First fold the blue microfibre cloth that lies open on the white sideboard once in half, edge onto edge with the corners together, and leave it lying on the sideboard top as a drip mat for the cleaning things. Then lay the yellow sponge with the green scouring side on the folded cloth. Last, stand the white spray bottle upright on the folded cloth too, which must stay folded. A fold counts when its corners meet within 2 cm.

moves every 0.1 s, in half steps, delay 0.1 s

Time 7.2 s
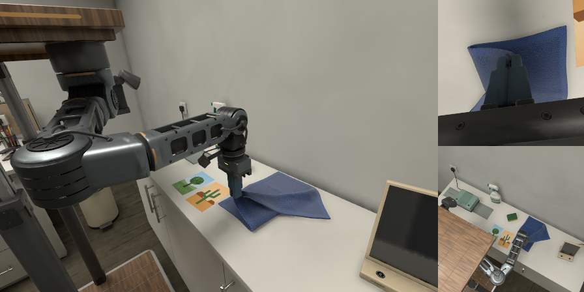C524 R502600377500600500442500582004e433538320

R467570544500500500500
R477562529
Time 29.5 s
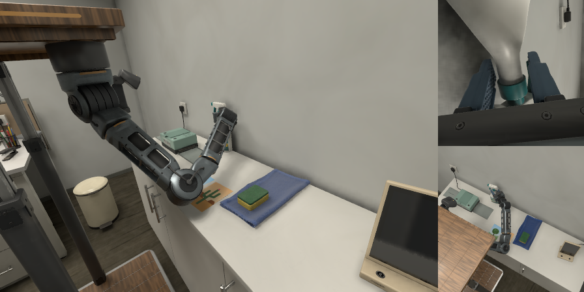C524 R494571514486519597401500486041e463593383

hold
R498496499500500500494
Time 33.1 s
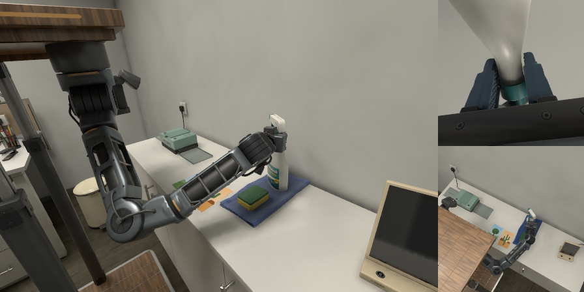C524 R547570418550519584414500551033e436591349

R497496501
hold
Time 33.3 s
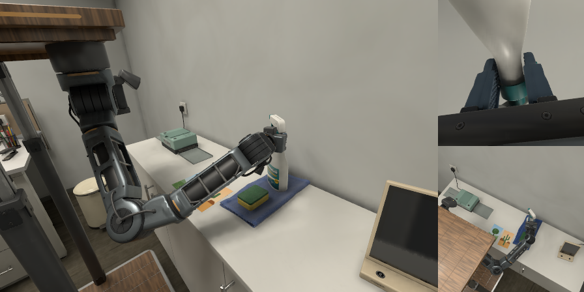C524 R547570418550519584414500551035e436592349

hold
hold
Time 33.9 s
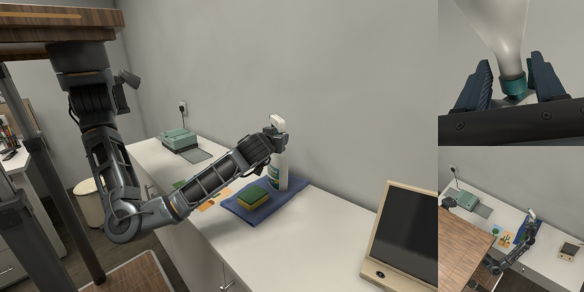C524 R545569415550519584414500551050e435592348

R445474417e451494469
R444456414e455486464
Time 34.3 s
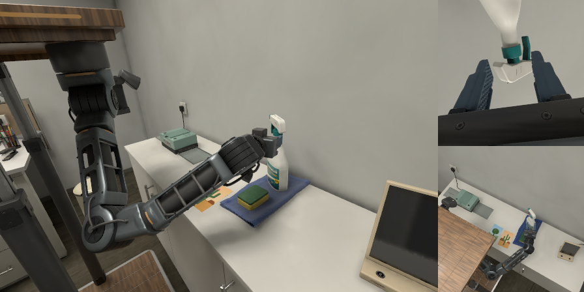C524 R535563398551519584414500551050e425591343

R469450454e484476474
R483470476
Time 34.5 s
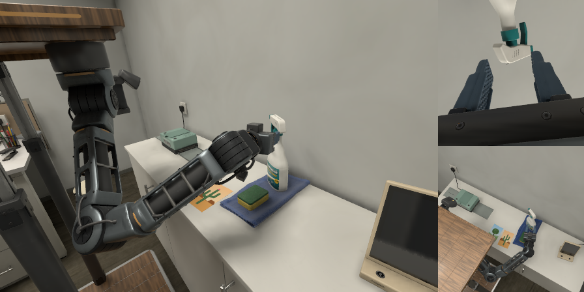C524 R531557392551519584414500551050e422588339

R493486492
hold
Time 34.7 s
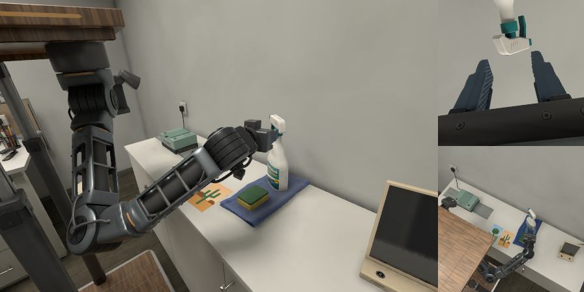C524 R530555390550519584414500551050e421586337

hold
hold
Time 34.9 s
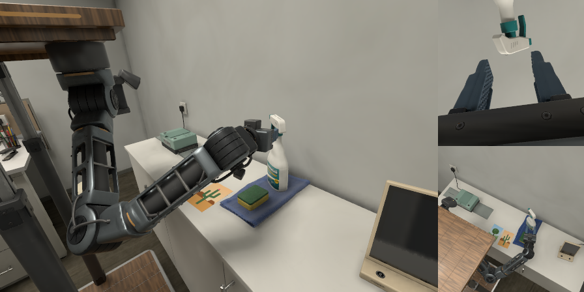C524 R530555389550519584414500551050e421586337

hold
hold
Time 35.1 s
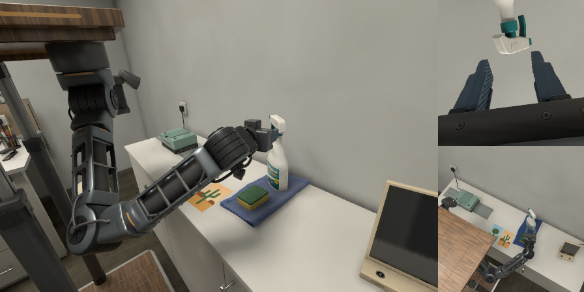C524 R530555389550519584414500551050e421586337

hold
hold
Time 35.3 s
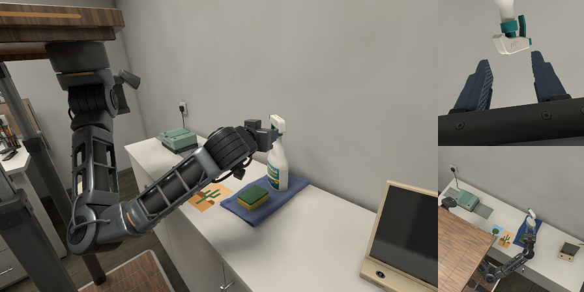C524 R530555389550519584414500551050e421586337

hold
hold
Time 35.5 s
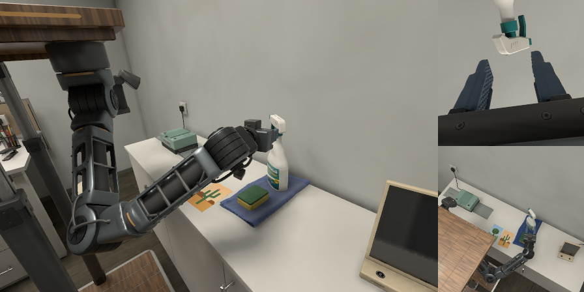C524 R530555390550519584414500551050e421586337

done
